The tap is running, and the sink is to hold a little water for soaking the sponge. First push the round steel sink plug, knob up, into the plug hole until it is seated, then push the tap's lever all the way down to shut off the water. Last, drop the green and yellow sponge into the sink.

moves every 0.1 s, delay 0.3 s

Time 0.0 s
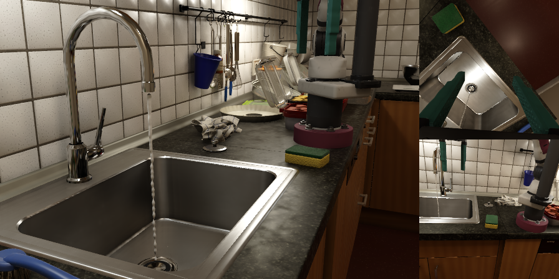C514 R546508444500600500536500407080

hold
R498503504500501501500
R494508510500503502496
R489514519500506503500
R484520527501509504492
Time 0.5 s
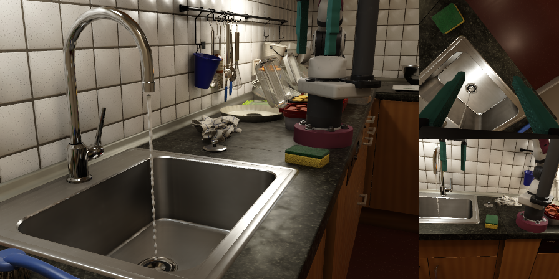C514 R545508444500600500536500407080

R481524532501510505500
R479527536501511505497
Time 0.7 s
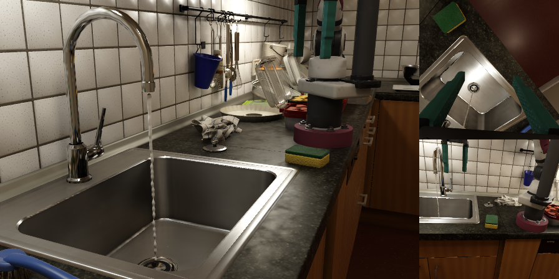C514 R543511448498600500532500405078

R478528538501512506500
R478528538501512506496
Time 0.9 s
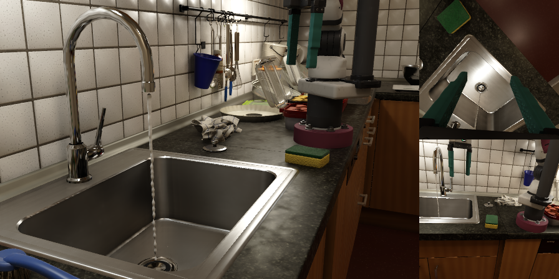C514 R539517455494600500524502403072

R479528538501511506500
R479528538501511506500
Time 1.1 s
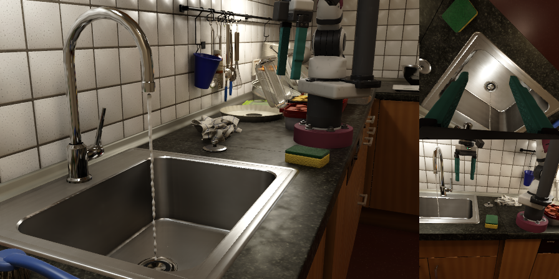C514 R533523463490600501515503401069

R478527538501511506500
R478527538501511506494
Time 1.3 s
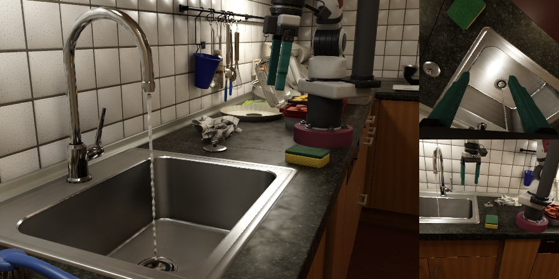C514 R529529471487599502506503400065

R478527538501510505500
R477526540501510505497
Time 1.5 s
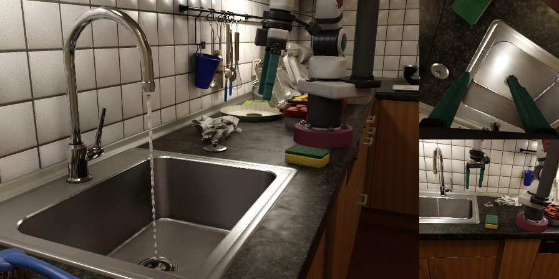C514 R524536480483598504498503400065

R477524540502511506500
R477523541502512507496
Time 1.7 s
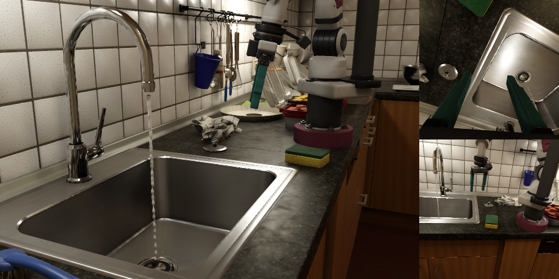C514 R519542488480598505490503401059

R476522541501512507500
R476521542501513507497
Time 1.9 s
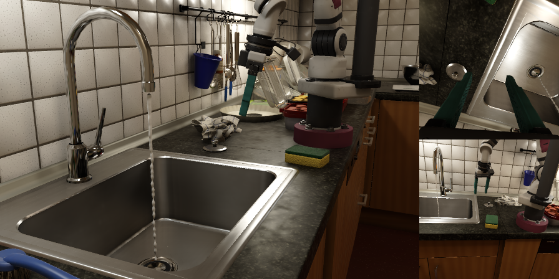C514 R513547496477597507482503402056

R478517539502513507500
R480512535502511506500
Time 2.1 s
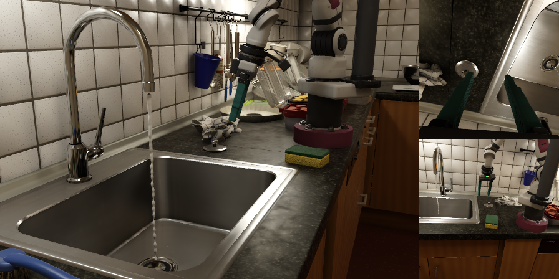C514 R508552505473596510473502404052

R484508526501508505500
R489505517501506504500
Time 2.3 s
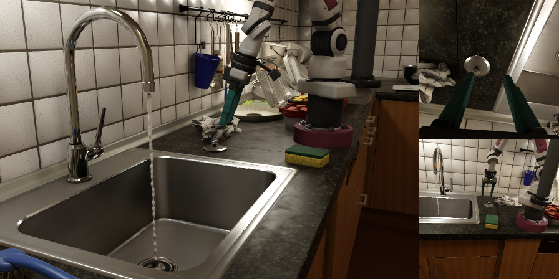C514 R503556514470594513463501407049

R493502509
R497500504
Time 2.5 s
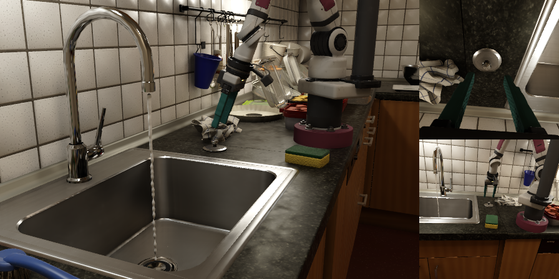C514 R500559520468594515457500409049

hold
hold
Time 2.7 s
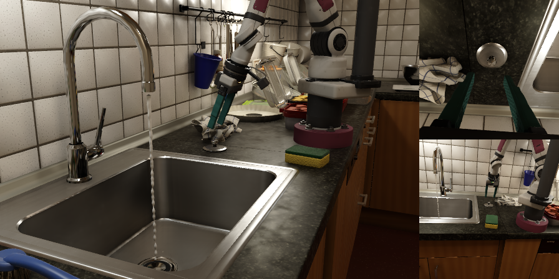C514 R498559522467593516455500411049

R500501499
R499506498
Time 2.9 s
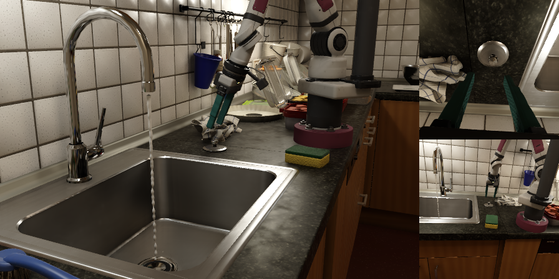C514 R498559522467593517455500411049

R498512497500500500497
R498519497
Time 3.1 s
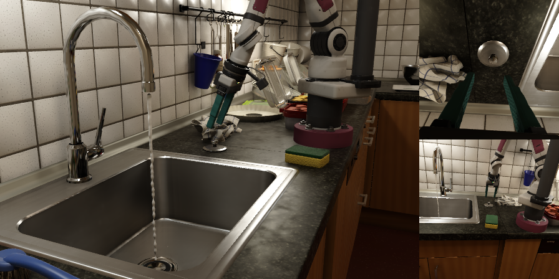C514 R498559522466593517455500411049

R498522497
R499520498
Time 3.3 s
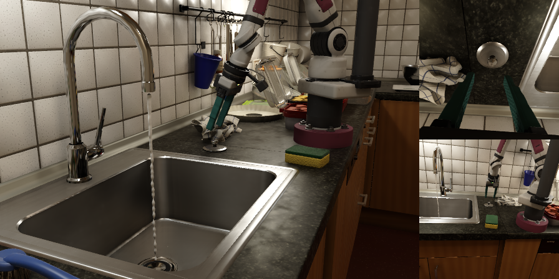C514 R498562522467593517455500411048

R500516499
R501511499
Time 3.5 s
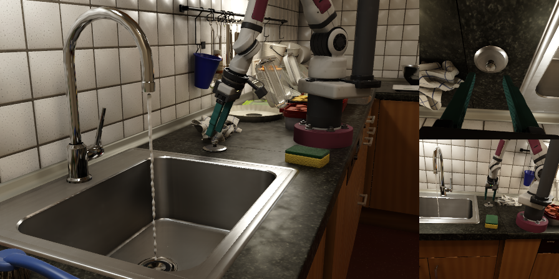C514 R497567521467593517455500411046

R500507500
R500504500
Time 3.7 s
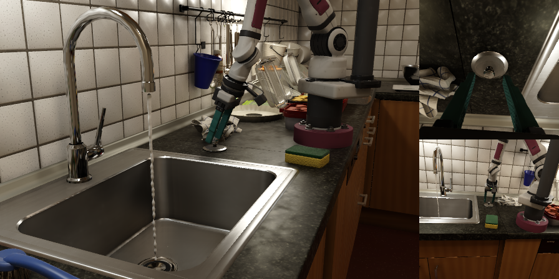C514 R497571521467593517455500411046

hold
hold
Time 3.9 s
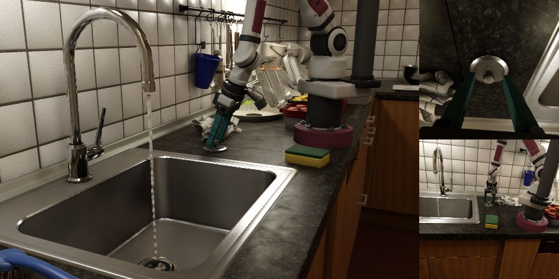C514 R497572521466593517455500411046

R500500500500500500460
R500500500500500500460
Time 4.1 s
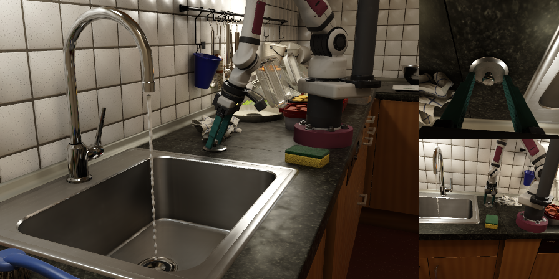C514 R497573521466593517455500411046

R500500500500500500460
R500500500500500500470
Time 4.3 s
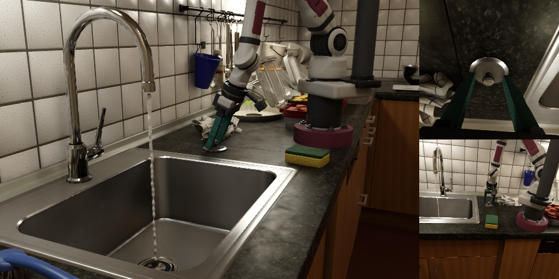C514 R497573521466593517455500411045

hold
hold
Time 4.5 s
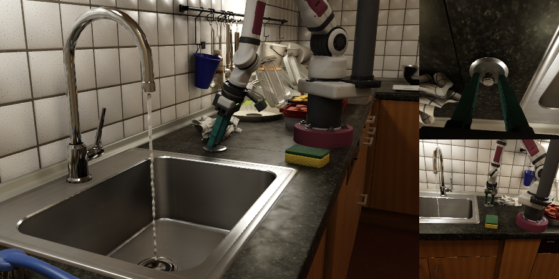C514 R497573521466593517455500411020

hold
hold
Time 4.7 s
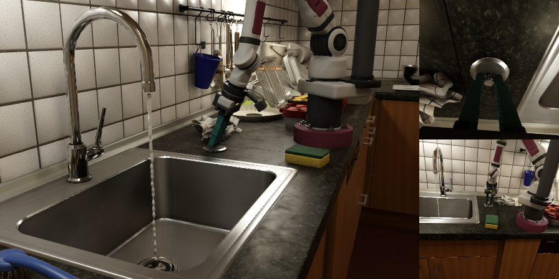C514 R497573521466593517455500411019

R499491498
R498482496
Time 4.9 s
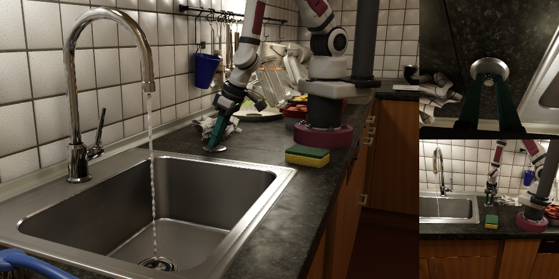C514 R497573521466593517455500411019

R495477489500498500500
R491477481500496500500
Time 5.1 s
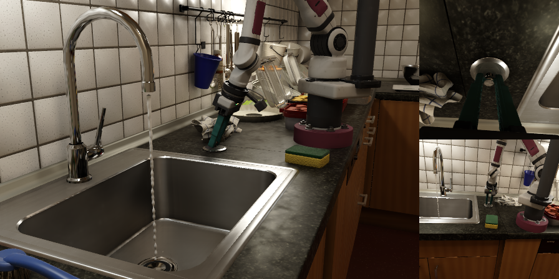C514 R497571520466593517455500411019

R487483470500491500500
R484491462500486500500
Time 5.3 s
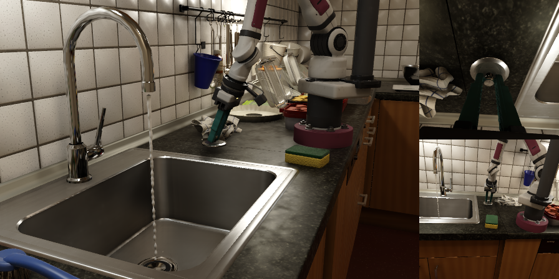C514 R496566518466593516456500410019

R482497456500483500500
R481500453499482500500
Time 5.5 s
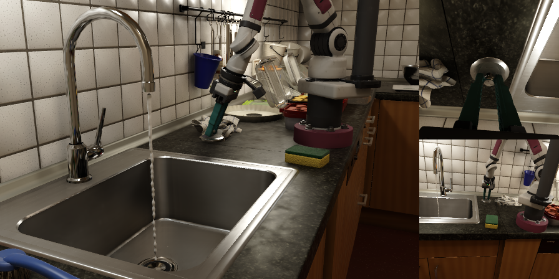C514 R494562512465593515461500408019

R481501454499482500500
R481503456499481500500
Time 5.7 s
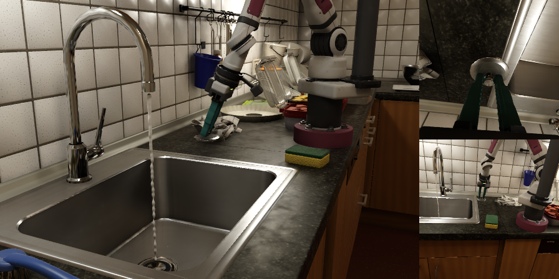C514 R490562503464593511473501404019

R482507457499481501500
R483510458499482501500
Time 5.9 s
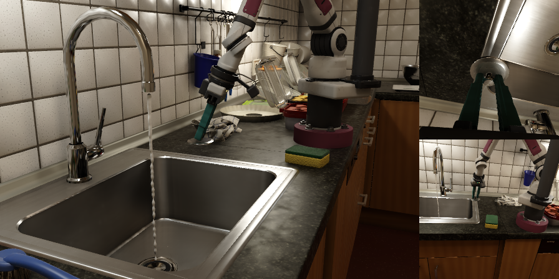C514 R486562492463593506486501401019

R483515459499482500500
R484519460499482500500
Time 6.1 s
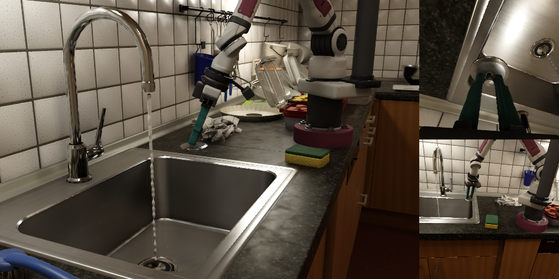C514 R483563483463593501500501400019

R485523462499482501500
R485527463499482501500
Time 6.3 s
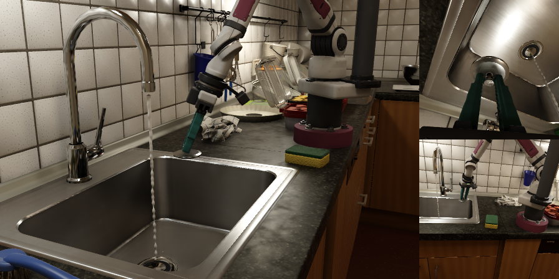C514 R479566474463593496513501401019

R485531464499482501500
R486534465499482501500
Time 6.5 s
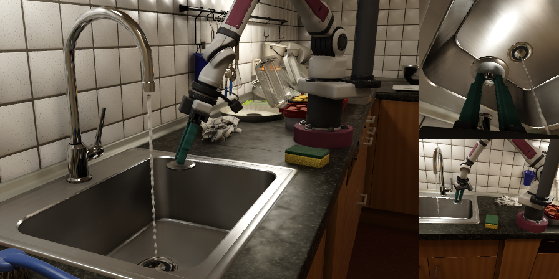C514 R476571465464593491526500404019

R487536466499482500500
R487536468499482500500
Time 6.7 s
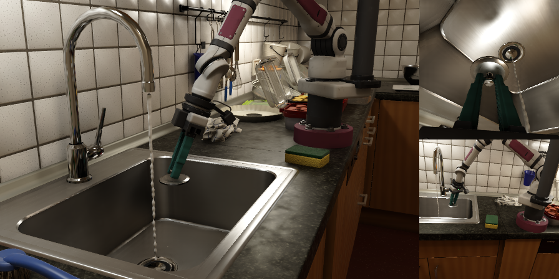C514 R473578457466593486539500408019

R489533473499484501500
R492528478499487501500
